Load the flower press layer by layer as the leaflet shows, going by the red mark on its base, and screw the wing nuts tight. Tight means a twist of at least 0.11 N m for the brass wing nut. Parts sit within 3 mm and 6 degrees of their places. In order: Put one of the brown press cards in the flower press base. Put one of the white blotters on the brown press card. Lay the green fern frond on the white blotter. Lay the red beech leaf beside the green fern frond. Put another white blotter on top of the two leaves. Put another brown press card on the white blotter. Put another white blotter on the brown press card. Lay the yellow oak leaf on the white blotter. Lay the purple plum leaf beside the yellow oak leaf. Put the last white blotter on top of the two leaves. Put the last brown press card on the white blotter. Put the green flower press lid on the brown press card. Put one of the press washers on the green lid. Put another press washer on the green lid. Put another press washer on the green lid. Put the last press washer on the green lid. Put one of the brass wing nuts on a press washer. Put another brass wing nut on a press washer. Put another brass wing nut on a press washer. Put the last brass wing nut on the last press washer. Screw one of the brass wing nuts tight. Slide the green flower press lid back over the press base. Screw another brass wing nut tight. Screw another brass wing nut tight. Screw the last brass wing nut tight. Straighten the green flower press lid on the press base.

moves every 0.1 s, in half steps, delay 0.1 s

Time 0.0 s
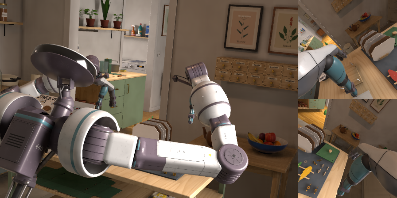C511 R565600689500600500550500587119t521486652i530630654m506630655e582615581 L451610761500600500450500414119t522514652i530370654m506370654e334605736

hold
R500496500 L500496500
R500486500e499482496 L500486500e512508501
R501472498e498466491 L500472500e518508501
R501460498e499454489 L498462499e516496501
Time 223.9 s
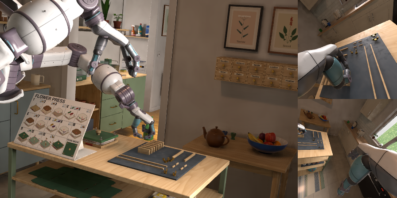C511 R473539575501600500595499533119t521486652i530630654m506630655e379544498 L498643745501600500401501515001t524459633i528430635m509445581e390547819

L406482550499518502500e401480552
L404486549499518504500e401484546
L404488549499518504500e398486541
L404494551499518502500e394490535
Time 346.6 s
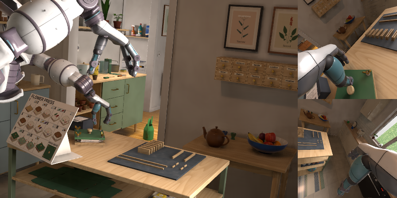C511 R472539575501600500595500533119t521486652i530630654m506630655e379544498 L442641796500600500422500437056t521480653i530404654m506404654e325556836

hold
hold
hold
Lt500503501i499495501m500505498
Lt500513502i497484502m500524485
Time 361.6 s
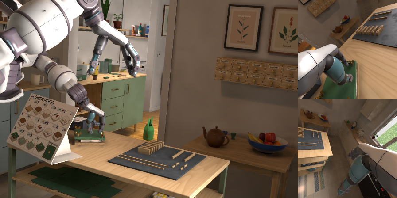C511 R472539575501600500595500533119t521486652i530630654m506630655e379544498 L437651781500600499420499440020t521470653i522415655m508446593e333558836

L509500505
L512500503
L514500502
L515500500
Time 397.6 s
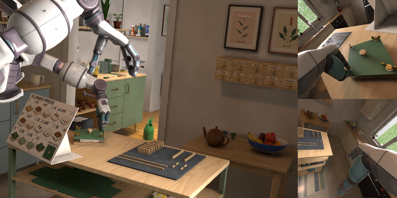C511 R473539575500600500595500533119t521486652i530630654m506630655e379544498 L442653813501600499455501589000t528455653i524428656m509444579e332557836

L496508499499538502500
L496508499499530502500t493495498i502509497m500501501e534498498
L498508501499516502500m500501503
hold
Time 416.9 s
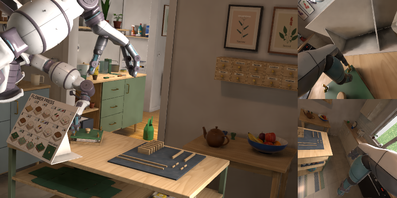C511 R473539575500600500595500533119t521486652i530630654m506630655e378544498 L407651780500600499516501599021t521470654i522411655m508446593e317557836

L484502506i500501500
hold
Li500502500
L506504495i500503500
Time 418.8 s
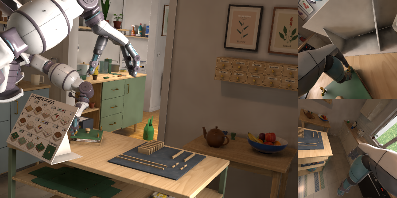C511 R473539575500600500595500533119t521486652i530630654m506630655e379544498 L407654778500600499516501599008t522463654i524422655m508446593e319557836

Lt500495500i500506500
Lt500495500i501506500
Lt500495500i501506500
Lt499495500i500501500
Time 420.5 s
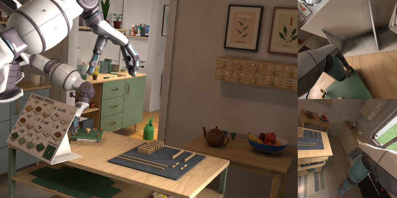C511 R472539575501600500595500533119t521486652i530630654m506630655e379544498 L407653778500600499527501596000t522456653i524429655m509446583e324556836

L502502501500536500500
L502502501500536500500
L502504501502536501500
L502504501502536501500
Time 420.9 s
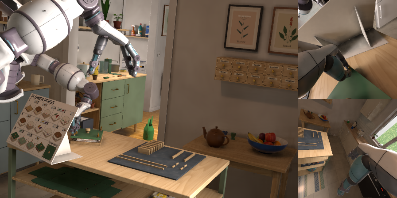C511 R472539575501600500595500533119t521486652i530630654m506630655e379544498 L407653778501600498552501585000t522456653i524429655m509446583e332556836

L502504501502536501500
L502504499500536500500e543492496
L500504500499536502500
L502504501502536501500t498493498i502510497m500499499
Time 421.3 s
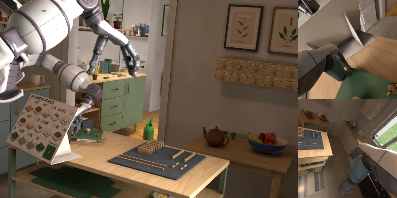C511 R472539575501600500595500533119t521486652i530630654m506630655e379544498 L407653778501600498575501566000t524456653i524428655m509446583e339555836

L500504500502538501500t498492498m500499498
L500504500502538501500
L502504501500536500500i502511496m500499497
L502504501500536500500
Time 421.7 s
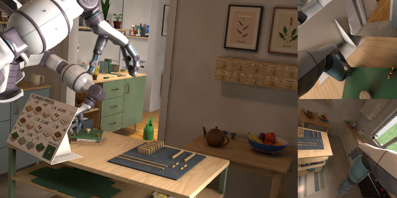C511 R473539575500600500595500533119t521486652i530630654m506630655e379544498 L407653778501600499590500544000t525456653i524428656m509445581e346555835

L500504500502538501500t495493498e535492494
L500504500502538501500
L500504500502536501500
L499504502500536500500
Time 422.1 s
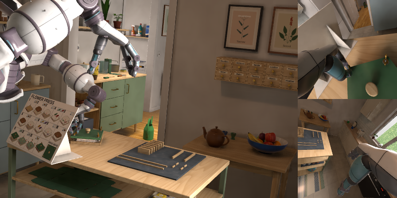C511 R472539575500600500595500533119t521486652i530630654m506630655e379544498 L407654778500600499598500522000t526456653i524427655m509444580e352554834

L499504502500538500500
L499504502502538501500t491493497i502513496m500500499
L501504502502530501500t494493498i502511497e523492494
L502504501502516501500
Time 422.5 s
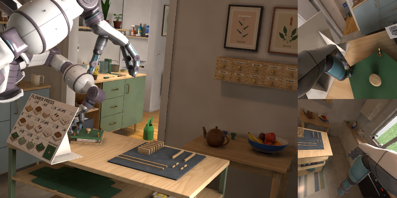C511 R472539575501600500595500533119t521486652i530630654m506630655e379544498 L407654778500600499600499495000t531456653i524426656m509444579e355553833

Lt492492497i502513496
L500504500500504500500
hold
hold
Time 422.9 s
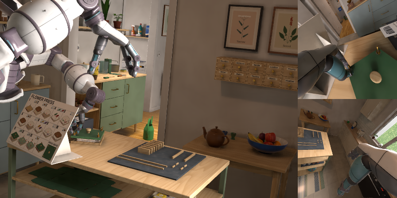C511 R473539575500600500595500533119t521486652i530630654m506630655e379544498 L407654778500600499600499493000t531456653i524426656m509444579e356553833

hold
hold
L500502500500490500500t493494499i502510497m500500501
L500500500500476500500t492502500i501501499m500500502
L500500500500470500500t490511500i499491499m500501507
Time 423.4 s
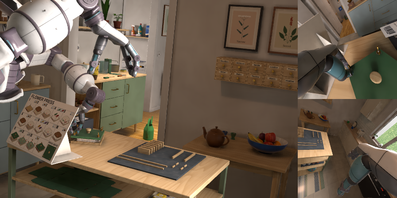C511 R473539575500600500595500533119t521486652i530630654m506630655e379544498 L407654778500600499600500500000t531456653i524427655m509444579e354553833

L500498500500468500500t491514500i499487499m500501508
L500492500500470500500t491514500i498486499
L499484498498476499500t494510500i499492500
L499472498498486499500t498503500i499498500m500500503e482488503
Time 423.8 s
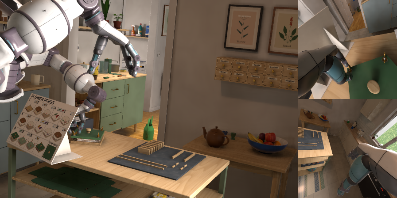C511 R473539575501600500595500533119t521486652i530630654m506630655e378544498 L407652778500600499597500524022t520471653i522413654m509445587e350554834

L500462500t501500500e487484502
L500474500t502498500m500500503e494492500
L500492500m500500503e500496500
hold
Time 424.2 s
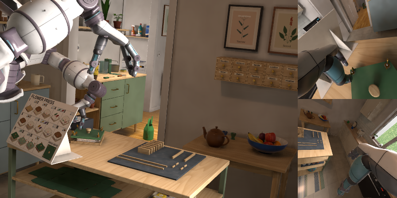C511 R472539575501600500595500533119t521486652i530630654m506630655e379544498 L407646778501600499596499526021t521471653i522413654m509445590e348551835

Lm500500502
L501498502500498500500
L508496509499484502500m500500501
L514494515499470502500
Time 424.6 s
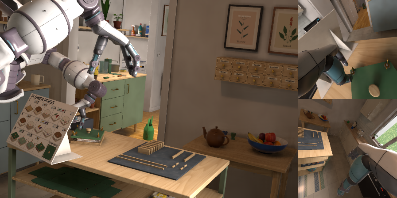C511 R473539575501600500595500533119t521486652i530630654m506630655e379544498 L407646778500600499596500528021t521471653i522413654m509445592e347551835

L517494520500464500500
L517492520500462500500
L517494520500462500500
L518496518500462500500e476498503
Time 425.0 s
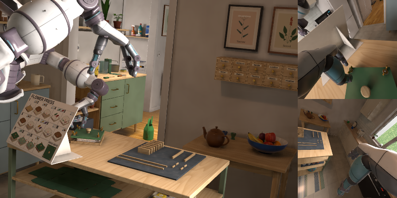C511 R473539575501600500595500533119t521486652i530630654m506630655e379544498 L412644783500600499583501556021t521471653i522413654m509446593e343552835

L516496517500462500500e479496502
L518498518500462500500
L517502520500464500500
L517500520501464498500
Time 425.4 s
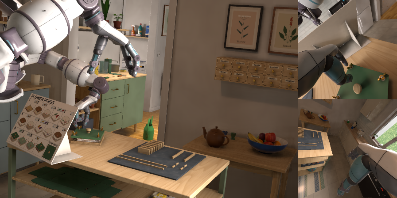C511 R473539575500600500595500533119t521486652i530630654m506630655e378544498 L415644787499600500563501577021t521471653i522413654m509446593e339552836

L516500517499462498500
L518500518499462498500
L517500520500462500500
L517500520500462500500e477496501
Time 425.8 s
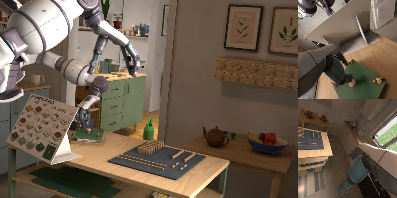C511 R472539575501600500595500533119t521486652i530630654m506630655e378544498 L419644791499600499539501592021t521471653i522413654m509446593e333554836

L518500518501464498500
L518500518501464498500
L515500519500462500500
L514500517498466499500
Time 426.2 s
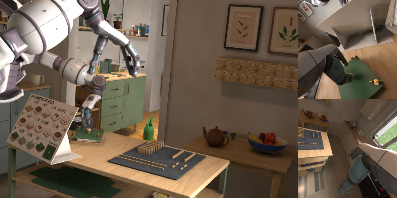C511 R473539575501600500595500533119t521486652i530630654m506630655e379544498 L423644795499600500511501599021t521471653i522413654m509446593e328554836

L509500511499480498500
L503500503501492498500
hold
hold
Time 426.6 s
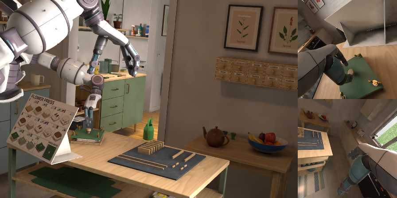C511 R473539575501600500595500533119t521486652i530630654m506630655e379544498 L424644796500600499501501600021t521471653i522413654m509446593e326554836

hold
Lt500508502i500488500m499499505
Lt499530501i499466496m498485527
Lt499555492i505441485m496444547
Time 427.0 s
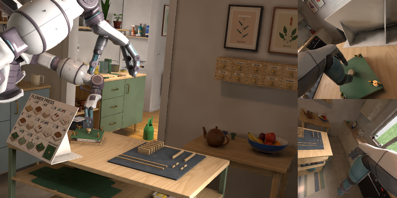C511 R473539575500600500595500533119t521486652i530630654m506630655e379544498 L424644796500600499501501600051t521487655i522392653m507440609e326554836

Lt498560480i505445480m497411537
Lt500544479i506461480m499409511
Lt499524482i505481487
Lt502509491
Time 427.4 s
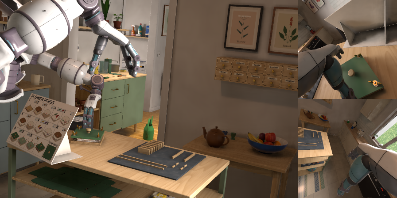C511 R473539575500600500595500533119t521486652i530630654m506630655e379544498 L424644796500600499502501600119t520541635i528344633m505347635e326554836

Lt501504496m500493497
Lt501502498
L499504502
L499522502
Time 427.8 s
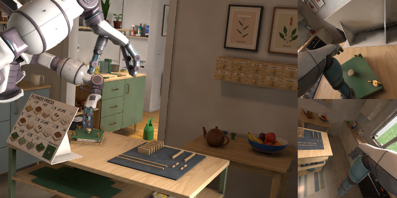C511 R473539575501600500595500533119t521486652i530630654m506630655e379544498 L424645796500600499502501600119t521545630i530341630m506340632e326554836

L500540500
L500550500e515506500
L501550502e519504499
L501544502
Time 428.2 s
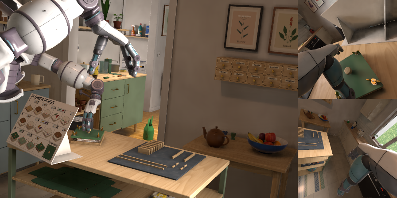C511 R473539575500600500595500533119t521486652i530630654m506630655e379544498 L424654797500600499502501600119t521545630i530341630m506340632e329556836

L500538500
L498532499
L500524500
L500520500
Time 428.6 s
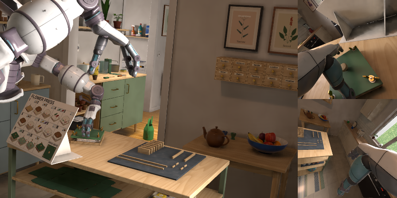C511 R473539575500600500595500533119t521486652i530630654m506630655e379544498 L424661797500600499501501600119t521545630i530341630m506340632e332558836

L500518500
L500510500
L500504500
hold
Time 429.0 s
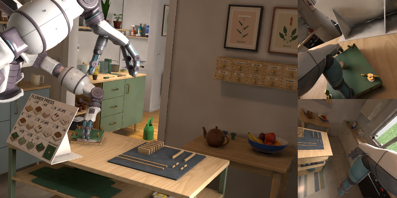C511 R472539575501600500595500533119t521486652i530630654m506630655e379544498 L424664797500600500501500600119t521545630i530341630m506340632e332558836

hold
Lt500497501i500501502m500502502
Lt500494504i500505505m500505505
Lt500491509i500508508m500506505
Lt501494506i500505505m500506505
Lt501500500i500500499m500505505
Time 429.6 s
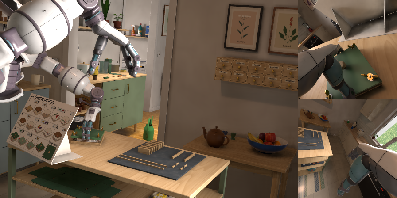C511 R473539575500600500595500533119t521486652i530630654m506630655e379544498 L424664797500600500501500600119t521542633i530344635m506344636e332558836

Lt500499499i500503501m500501500
Lt500497501
Lt500495503i500503502
Lt500496503m500501500
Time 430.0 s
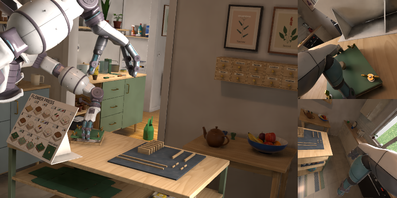C511 R473539575500600500595500533119t521486652i530630654m506630655e379544498 L424664797500600500501500600119t521543631i530345635m506345636e332558836

Lt500497502
hold
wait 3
L504502499498492499500
L509502498498484499500
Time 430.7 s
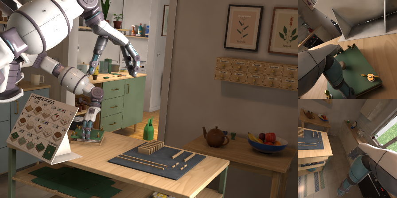C511 R473539575500600500595500533119t521486652i530630654m506630655e379544498 L425663796500600500499500600119t521543631i530345635m506345637e332558836

L509502497498478501500
L509502497498478501500
L507504496498478499500
L507504496498478499500e487496500
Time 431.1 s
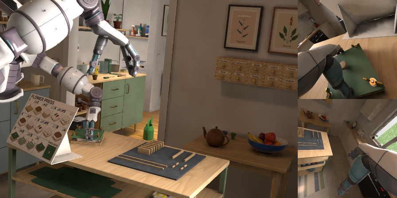C511 R473539575500600500595500533119t521486652i530630654m506630655e378544498 L427663796499600500486500599119t520543631i530347636m506345636e330559836

L508504494498478499500
L510504495498478499500t502495504i499502501
L509504497498476499500m499503501
L510504495496476499500t502493505i500502501
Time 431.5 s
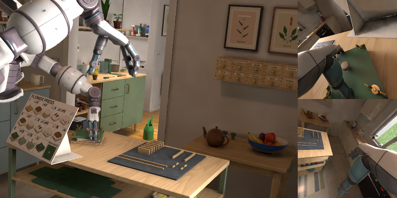C511 R472539575500600500595500533119t521486652i530630654m506630655e378544498 L429663795499600501470499595119t519544630i530348637m507343636e328558836

L510506495497476497500t503492506i500502502
L509506497497476497500m499505502
L507506496496474499500t503491507i500503502
L509506497496474499500
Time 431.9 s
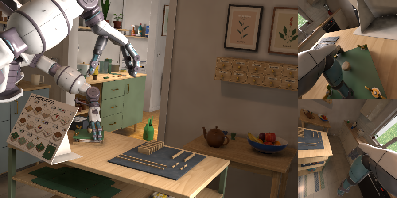C511 R472539575500600500595500533119t521486652i530630654m506630655e378544498 L431663794499600501457499590119t518544630i530349638m507343636e326558836

L509506497496474499500
L509506497497474497500t503490507i499504501m498506502
L509506497495474496500t504489508i499504502e487496500
L507506496495474496500
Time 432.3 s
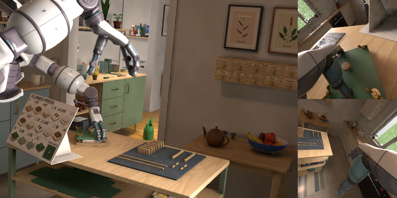C511 R472539575501600500595500533119t521486652i530630654m506630655e379544498 L434663793499600501442499581119t517543630i530350638m508344636e325557836

L510506495497474497500t504488509i499504502m498506502
L510506495497474497500
L510506495495474496500
L508506494495474496500t505488509i500505502m498506503
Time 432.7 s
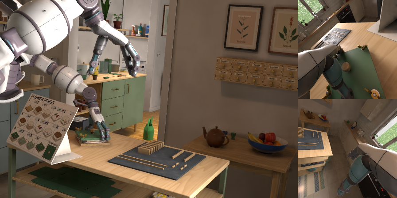C511 R472539575501600500595500533119t521486652i530630654m506630655e379544498 L436663793498600501430498571119t516543631i530351639m508344636e324556836

L508508494495474496500e484512499
L510508495495474496500
L509508497495474494500t505491507i499501501m498504502
L510508495495474494500t506494504i499498499m498503501
